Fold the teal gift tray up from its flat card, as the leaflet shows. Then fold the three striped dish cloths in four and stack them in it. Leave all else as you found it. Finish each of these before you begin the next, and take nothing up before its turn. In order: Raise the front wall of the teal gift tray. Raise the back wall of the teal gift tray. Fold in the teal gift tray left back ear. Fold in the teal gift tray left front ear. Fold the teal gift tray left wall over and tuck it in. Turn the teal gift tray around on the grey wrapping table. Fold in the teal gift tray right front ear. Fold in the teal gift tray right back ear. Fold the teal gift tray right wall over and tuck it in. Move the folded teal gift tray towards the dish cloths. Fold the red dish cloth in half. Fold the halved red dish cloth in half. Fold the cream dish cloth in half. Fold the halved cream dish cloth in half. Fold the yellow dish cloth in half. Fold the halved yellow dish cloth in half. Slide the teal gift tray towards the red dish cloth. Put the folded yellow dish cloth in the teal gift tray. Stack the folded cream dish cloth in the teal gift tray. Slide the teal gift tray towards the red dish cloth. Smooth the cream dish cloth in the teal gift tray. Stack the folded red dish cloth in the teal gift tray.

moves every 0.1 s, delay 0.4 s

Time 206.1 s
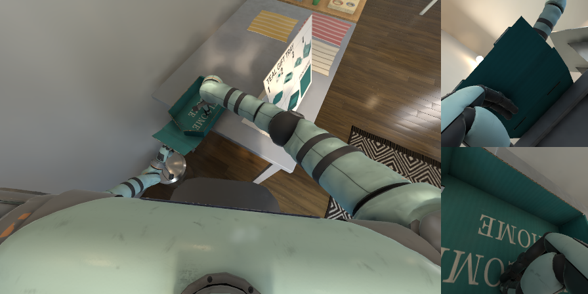C567 R484648356510597478458524588000t510529604i518535603m504538603e543583297 L447660324551527582486596477059t512496605i517425605m504425606e403612245 E506563

Rt501502499 Lm500494499
Lm500493499
Lm500494499
hold
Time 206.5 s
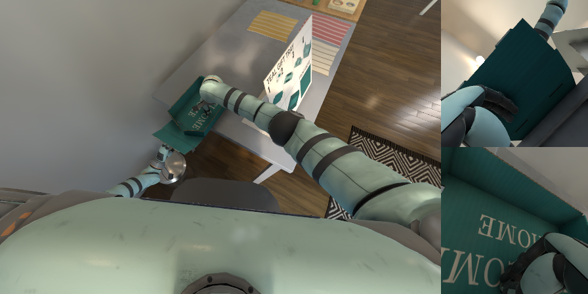C567 R484648356510597478458524588000t510529603i518535603m504538603e543583297 L447659324551527582486596477057t512496605i517425605m504429606e403612245 E506563

Lm500494499
Lm500493499
R502504497 L499496495499500501500
L497494488
L496494483500500501500m499493499
L496494481500500501500
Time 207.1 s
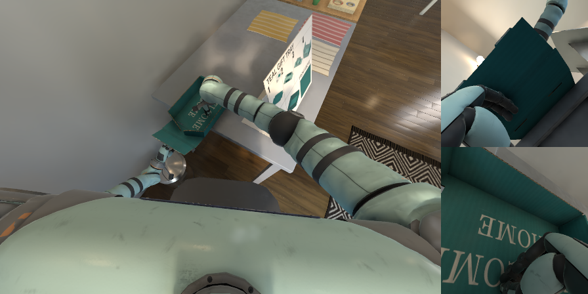C567 R484648356510597478458524588000t510529603i517535603m504538603e543583297 L447659324551527582486596477058t512496605i517425605m504427605e403612245 E506563

L496492482
L497489483
R502505498 L498487483
L497486484m501498500
